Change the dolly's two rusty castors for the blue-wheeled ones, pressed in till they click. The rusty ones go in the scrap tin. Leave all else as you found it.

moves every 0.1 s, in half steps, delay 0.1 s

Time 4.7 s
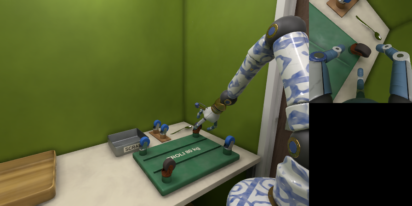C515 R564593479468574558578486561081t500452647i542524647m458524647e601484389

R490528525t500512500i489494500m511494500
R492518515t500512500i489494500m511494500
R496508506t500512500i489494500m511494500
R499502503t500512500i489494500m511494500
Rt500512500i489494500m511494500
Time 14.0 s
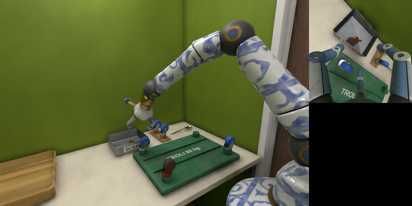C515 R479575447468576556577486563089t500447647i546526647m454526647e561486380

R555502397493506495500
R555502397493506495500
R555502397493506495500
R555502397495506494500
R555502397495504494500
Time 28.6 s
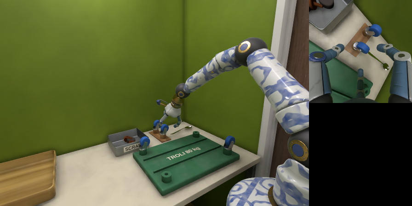C515 R516588484471582549575488565089t500448647i545526646m454527647e584497402

hold
hold
R495522516500504500500t500502500i497498500m502499500
R488542533498506501500t500508500i492496500m507496500
R483554538t500512500i489494500m510494500
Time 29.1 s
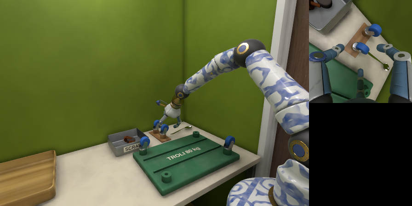C515 R516591486471582550576488563087t500448647i544526646m455526647e583498403

R487548531t500512500i490494500m510494500
R490534521t500512500i490494500m510494500
R494520514t500513500i490494500m510494500
R496508506t500513500i490494500m511494500
Rt500513500i490494500m511494500
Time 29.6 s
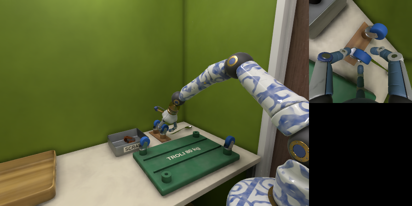C515 R513600493472582549577489563052t500468647i529517646m469518647e579508410

Rt500513500i490494500m511494500
Rt500512500i490494500m511494500
R500498500t500502499i499499499m502498499
R500484500t500507496i492495496m509494495
R500466500t500512492i484491491m517489490
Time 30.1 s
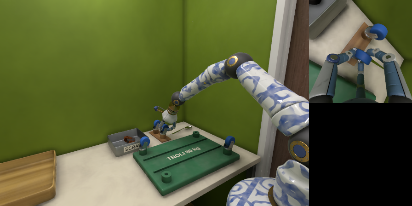C515 R513600492472582549577489563035t500477648i523513648m476514648e579508410

R501450497t500517492i481489490m521487489
R499444489t500516493i482490491e505468479
R494448462i484492492e497452463
R488452432502502499500m520487489e490438446
R487464410502506499500t500514493e482434435
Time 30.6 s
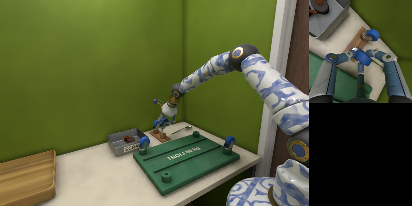C515 R512588487472582550577489563030t500479646i520511645m477514647e581501406

R485476400500508500500e475436430
R484488394497508499500e469442426
R483492392497508499500e467450427
R483496392499508498500e469458426
R484498394499510498500
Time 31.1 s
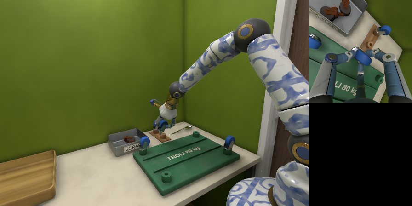C515 R508583461475582552581489558030t500479646i520511645m477514647e575485387

R483498392499510498500t500514494i484493493m520486489
R483496392500510500500
R484496394500510500500
R484498394499508498500
R484500394499508498500
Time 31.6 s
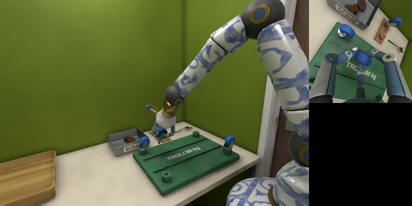C515 R505582434479582554586488551030t500479646i519511645m477514647e570478369

R484500394500508500500
R483502396500506500500
R483504405497504499500
R488508428497504499500
R493510452i484494493m519486489
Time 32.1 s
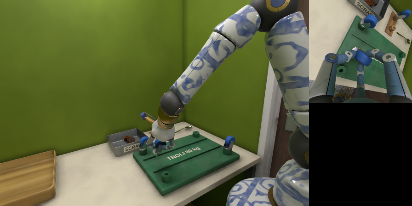C515 R501583407482582555588489546030t500479646i519511645m477513647e569475359

R497508477
R498502492
hold
hold
hold
hold
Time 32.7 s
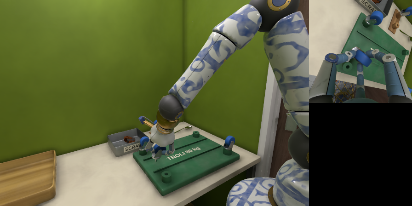C515 R501584403483582554588489545031t500479646i518512645m476513647e567475357

hold
R509500486497500499500t499514494i486493494m521487489
R519502472494500496500
R531504459487500493500
R535506455483500493500
R529512460486500494500
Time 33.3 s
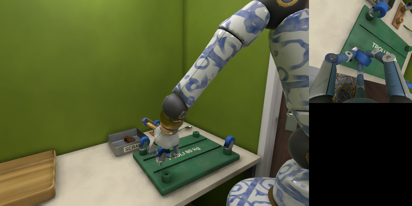C515 R505585397485586549588489546031t500479646i518512645m476513647e570474355

R521518471491500496500
R511522486494500496500t499514494i487493494m522487488
R504522494
R500520500
R500520500
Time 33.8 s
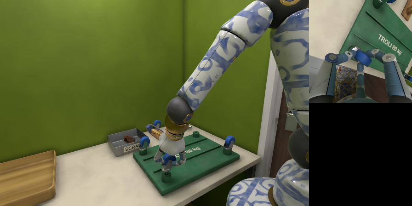C515 R509590391488589544588489547030t500479646i519512645m477513647e571473355

R502524499
R502524499t499514494
R500516500t499514494m522486488
Rt499514494
Rt499513494
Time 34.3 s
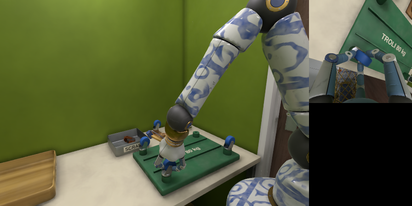C515 R509595392488589544588489547030t500479646i519512645m477513647e566475357

Rt499514494i487494494
R500502500t499517492i482491491m528483483
R500506500t499529483i469483478m539477468
R501512502t499535477i462479469m545473458
R501520502t499535477i462478469m545473458
R502526504t499534477
R500532504t500533477i461476465m543476464
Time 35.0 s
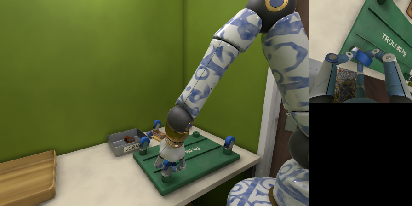C515 R509596391487589544588489547028t500482645i519512645m478512645e566475358

R501536506
R501536506
R502536508
hold
hold
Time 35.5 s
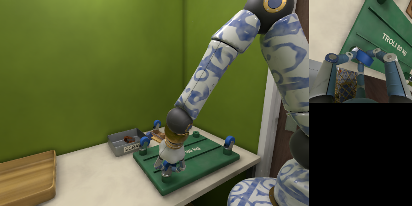C515 R509596391488589545588489546028t500482644i520512644m479513644e564476358

R502526508t500528483i464478474m537478473
R503518505t500523487i469482481m531481480
R503508505t500518491i476485487m525485486
R502500504t500512495i483490493m518489492
R504490503t500508497i489493496m513492495
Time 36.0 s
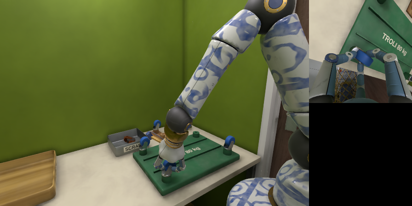C515 R509596391488589544588489546028t500481645i520512644m479512645e565476358

R503480501t500506498i491494497m511494496
R501482502t500506498i493496497m510497497
Rt500505498i495497497m510500497
Rt500504499i495498498m510500497
R502494499t500503499i496499498m510501497
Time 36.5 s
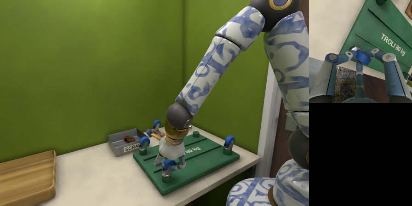C515 R509594391488589543588489547030t500481645i520511646m476511646e568475357

Rt500502500m509501498
Ri497499499
Rt500501500
Rm508501498
Rt500500499i496500499
hold
R501500502i497500499m505501499
Rt500500501i499500500m502500500
Rt500500501i501500500m499500500
Rt500499501i501501500m499501500
Rt500498500i502501500m498502500
Rt500497500i503502500
Rt500492500i505503500m495504500
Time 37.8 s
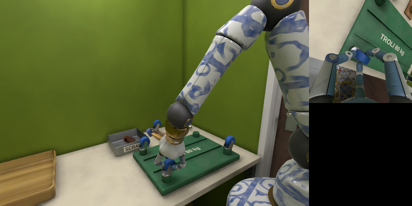C515 R509593391488589544588489547033t500479646i522512646m474512647e568474357

Rt500486500i510506500m490508500
Rt500485500i511507500m490508500
Rt500489500i507505500m494505500
Rm499502500
hold
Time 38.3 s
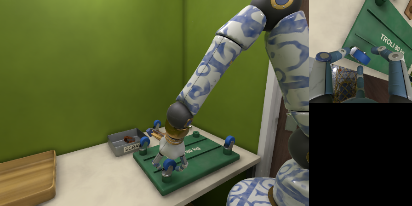C515 R509593391488589544588489547061t500462646i533519646m465520647e568474357

hold
hold
R501480497t500494500i505503500m496502500
R504458498t500488500i510506500m491505500
R506440517503498501500t500487500i512507500m489506500
R506438542503496501500
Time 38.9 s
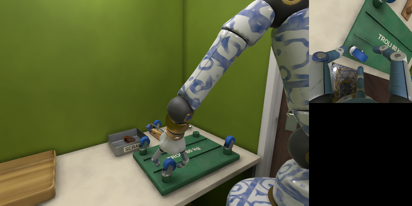C515 R510588391488589544587489547075t500454647i539522646m461523647e571473355

R504450574504496503500i505503500
R503468597504496503500
R502486609505494502500m499501500
R502496614505494502500
R502502614506492504500
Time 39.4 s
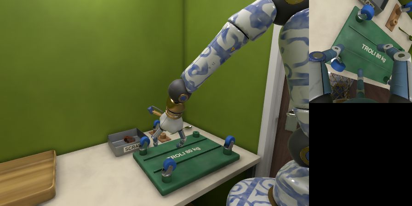C515 R510578413484587546585489551089t500448647i546526646m454526647e577472356

R502504614506492504500
R501504612506492504500
R500504613506492504500
R500504613507492505500
R501506612509492504500
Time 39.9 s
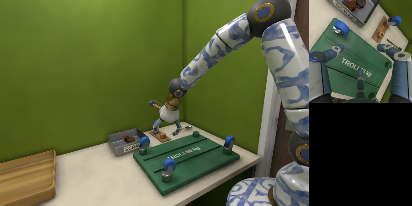C515 R510579443479585548582488556089t500447647i546526646m454526647e574477370

R501506612509492504500
R500506613506494504500
R498506614506494504500
R498506614506492504500
R497510612506492504500
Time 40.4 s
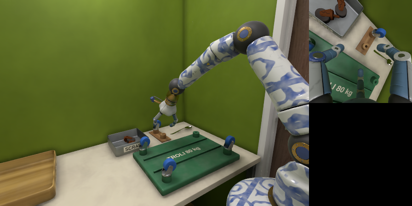C515 R509581472474582551579487560089t500447647i546526646m454526647e575487389

R497514612506494504500
R494518607505496504500
R490522598505496504500
R489526575
R489526548
